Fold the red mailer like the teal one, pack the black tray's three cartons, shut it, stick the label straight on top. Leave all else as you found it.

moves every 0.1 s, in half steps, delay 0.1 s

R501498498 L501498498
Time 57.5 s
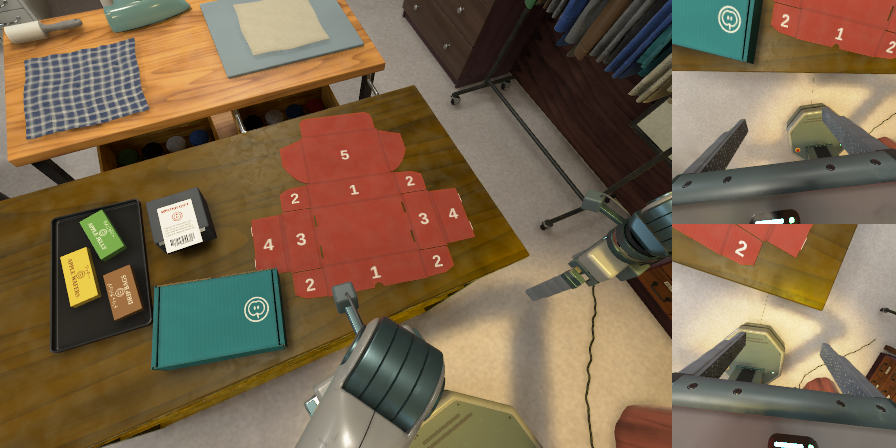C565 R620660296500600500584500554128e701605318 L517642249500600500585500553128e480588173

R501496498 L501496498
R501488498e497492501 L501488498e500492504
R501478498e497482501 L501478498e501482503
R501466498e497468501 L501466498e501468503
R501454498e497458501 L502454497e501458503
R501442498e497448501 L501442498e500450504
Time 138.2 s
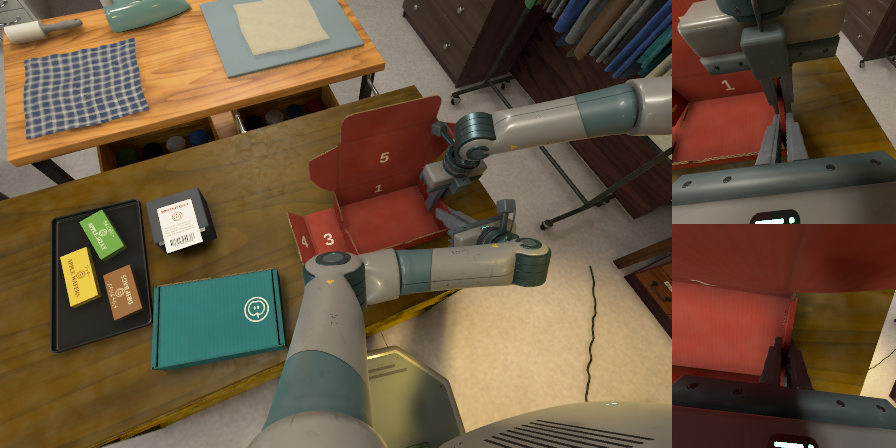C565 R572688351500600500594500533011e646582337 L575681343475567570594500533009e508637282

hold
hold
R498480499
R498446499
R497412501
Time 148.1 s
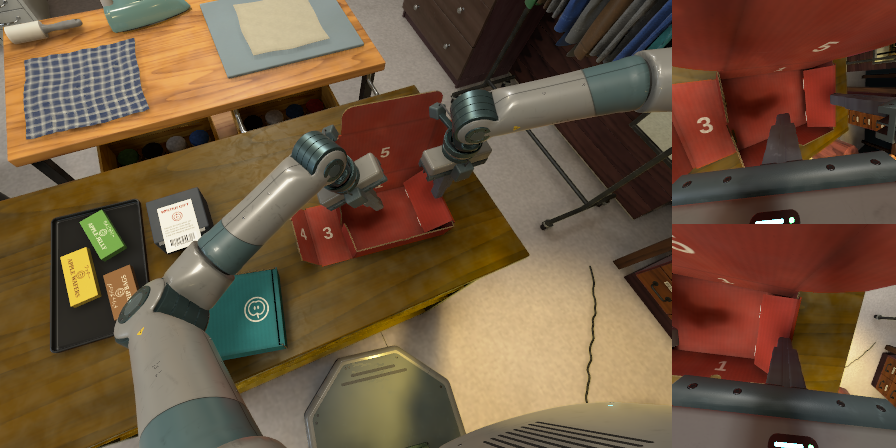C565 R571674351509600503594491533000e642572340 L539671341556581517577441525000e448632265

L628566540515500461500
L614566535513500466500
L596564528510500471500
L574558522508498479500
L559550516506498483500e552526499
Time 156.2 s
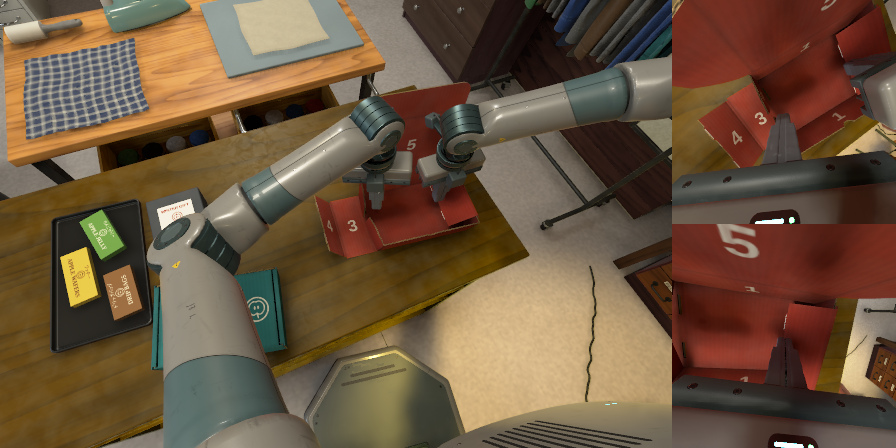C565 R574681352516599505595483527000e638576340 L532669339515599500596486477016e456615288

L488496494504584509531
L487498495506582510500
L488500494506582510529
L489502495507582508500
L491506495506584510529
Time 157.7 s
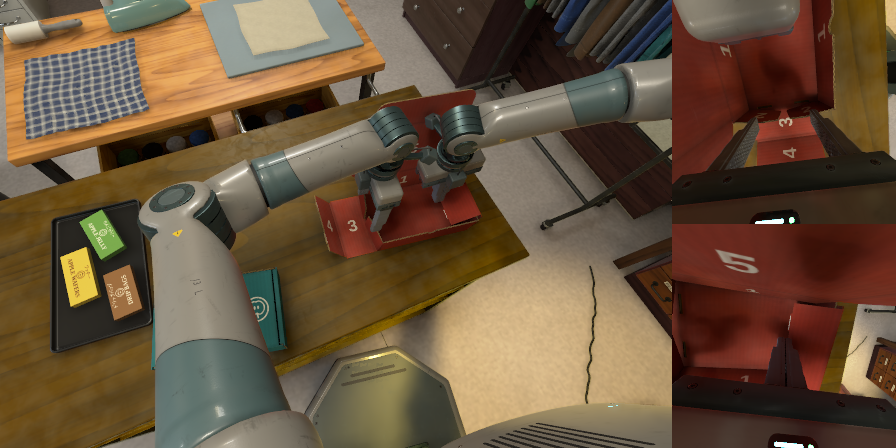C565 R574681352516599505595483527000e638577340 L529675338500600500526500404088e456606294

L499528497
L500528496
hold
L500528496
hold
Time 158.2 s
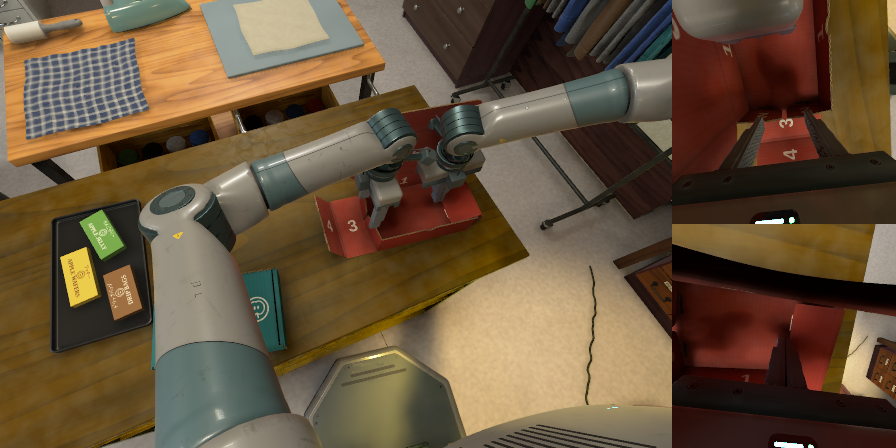C565 R573681352516599505595483527000e638577340 L529676339501600500527500404069e456606294

hold
R506476501496502507500
R513450502494502517500
R524422505492502525500
R535406506491500527520
R551404510492500525500
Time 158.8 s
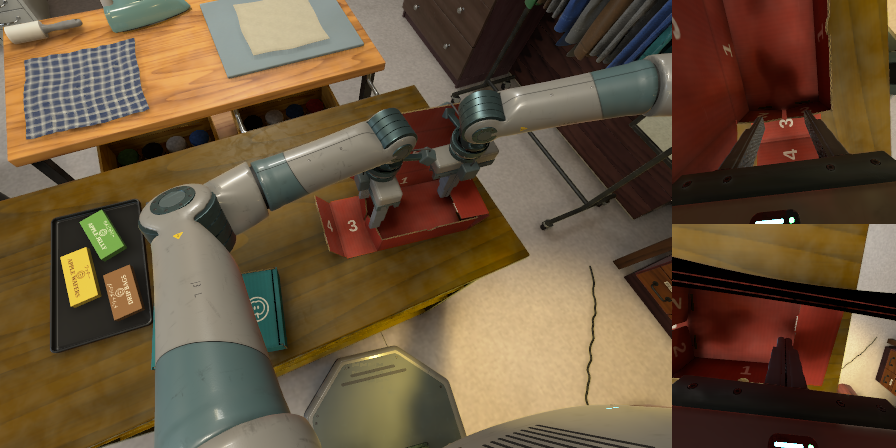C565 R576671352505600501596495527019e650571338 L529676339501600500527500404068e457606294

R572412516494500521540
R607446527494500517540
R630478535495500515518
R609500528
R565504517
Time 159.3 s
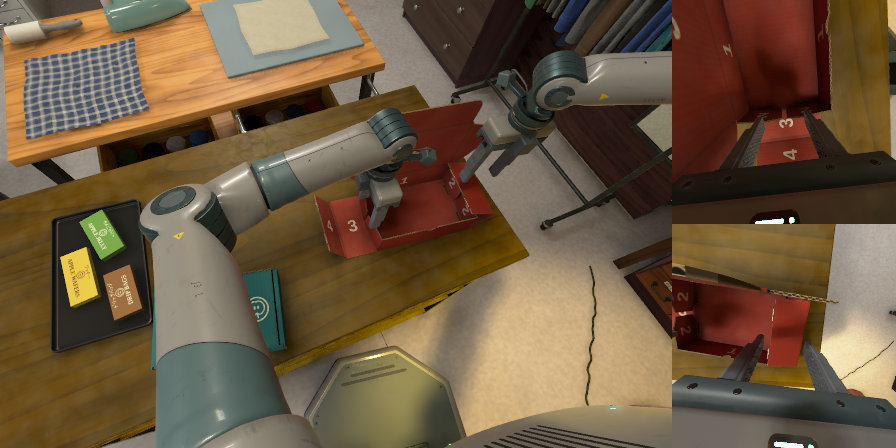C565 R596661357492600498596508527068e675566327 L529676339501600500527500404068e457606294

hold
hold
hold
hold
hold
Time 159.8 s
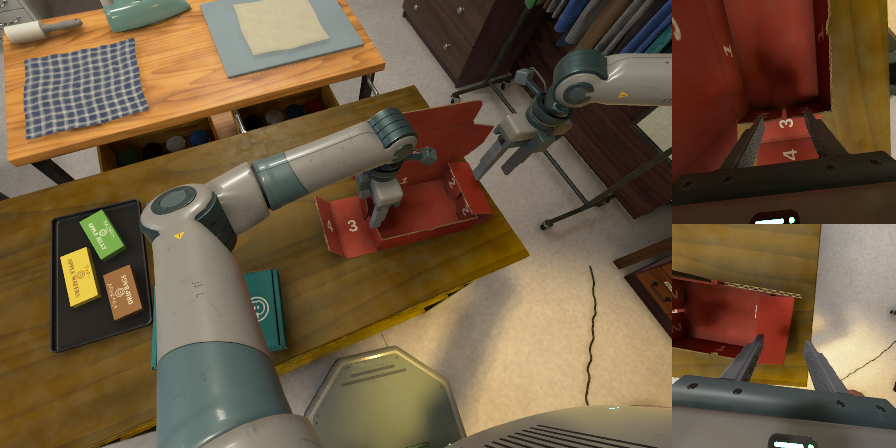C565 R599661358492600497596509527068e677566326 L529676339501600500527500404069e457606294

hold
R499500502
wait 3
R498524499496500516500
R498546499492500529500
R500562500487500543500
R500562500487500547500e540552462
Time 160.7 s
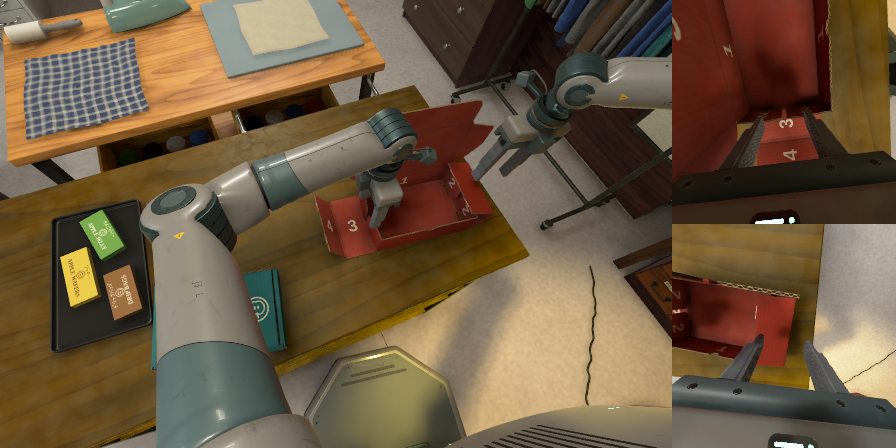C565 R599665358483598494595518527068e681571323 L529676339501600500527500404069e457606294

R496554500486500549500
R492544498487500547500
R486536497487502547500
R478526495489502548495
R462514492490502542500
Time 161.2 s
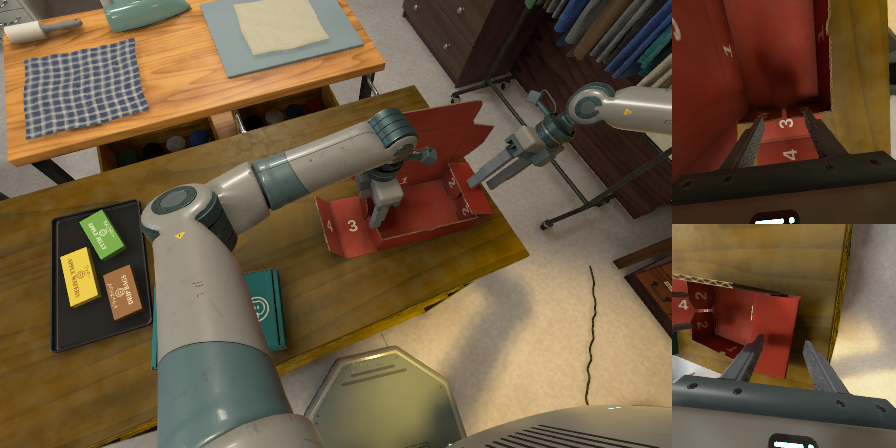C565 R598675358452586485583550523066e687582315 L529676339501600500527500404069e457606294

R446504486492500534496
R437498484498500513500
R437500484503500490495
R446508486508500471500
R462518490512500459500
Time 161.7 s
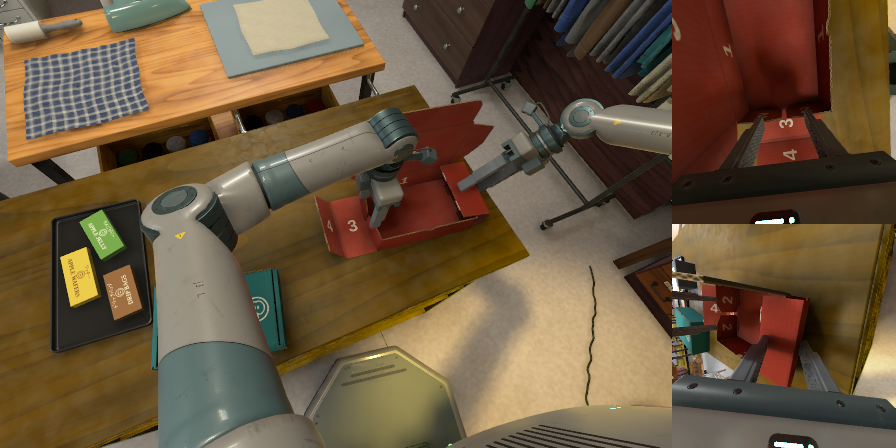C565 R588677355441579483576561521054e683585317 L529676339501600500527500404069e457606294

R477532493514500455500
R488538496515500454500
R496544498514500451500
R504542502514500451500
R509536505514500451500
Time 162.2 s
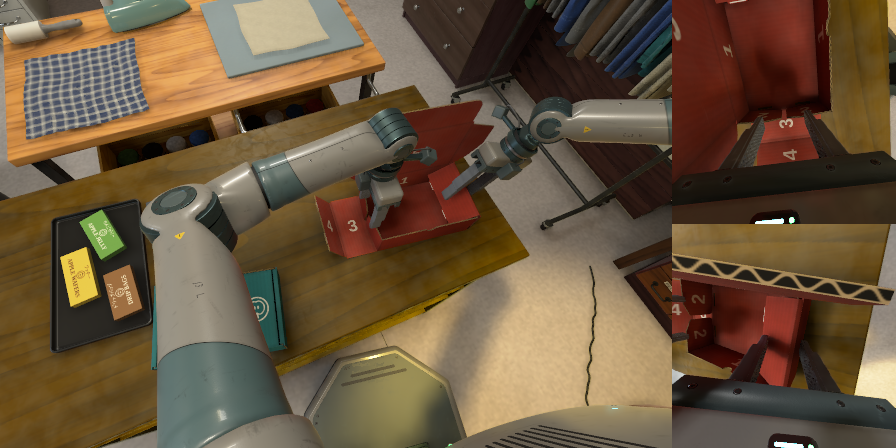C565 R584683354469595491591532526054e671580327 L529676339501600500527500404069e457606294

R515532505513500453496
R516520508513500457500
R517512506512500463496
R519506507509500469500
R520502505509500473496
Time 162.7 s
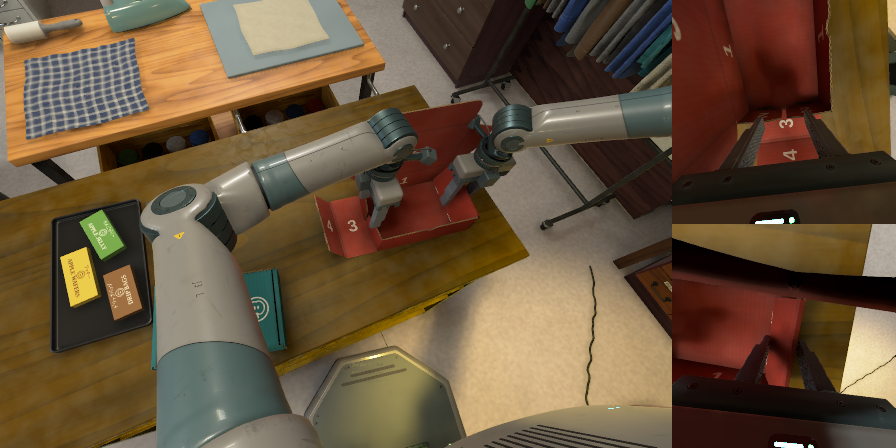C565 R587688355496600498596504527046e660579333 L529676339501600500527500404069e457606294

R515500505505500480500
R510500503504500488496
hold
R502500501500500500496
R500500500500500500500
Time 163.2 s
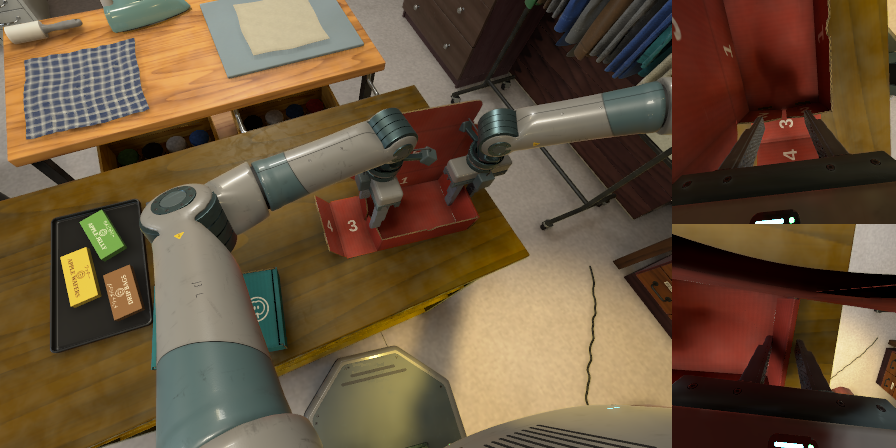C565 R589688355509600502596491527038e654579335 L529676339501600500527500404069e457606294

R500500500500500500496
hold
R498500499500500500496
hold
R500500500500500500496
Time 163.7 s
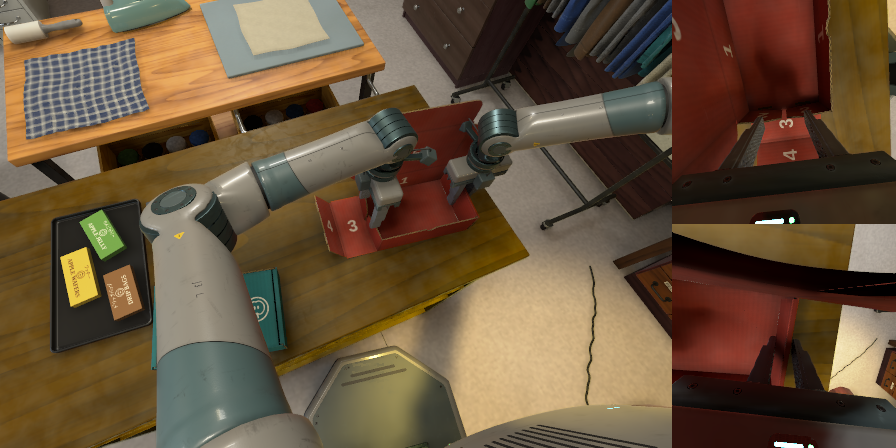C565 R589688355508600502596491527027e655579335 L529676339501600500527500404069e457606294

R500500500
R500500500500500500496
hold
R500500500500500500496
hold
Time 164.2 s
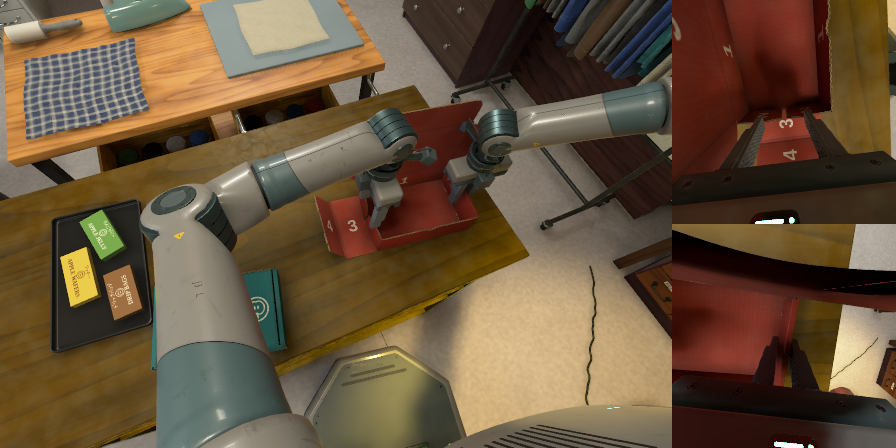C565 R589688355508600502596492527015e655579335 L529676339501600500527500404069e457606294

R500500500500500500496
hold
R502500501499500497497
hold
R502500501499500497497
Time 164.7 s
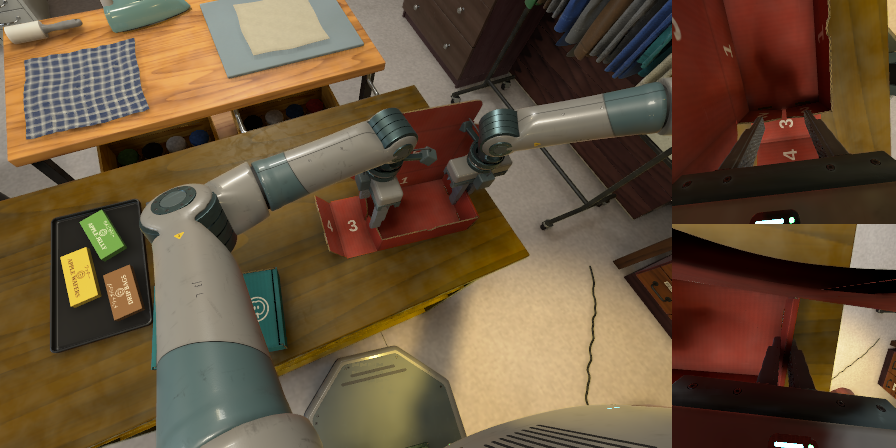C565 R589688355507600502596492527012e655579335 L529676339501600500527500404069e457606294

R502500501499500497497
R502500501500500496497
hold
R504500502500500496497
hold
hold
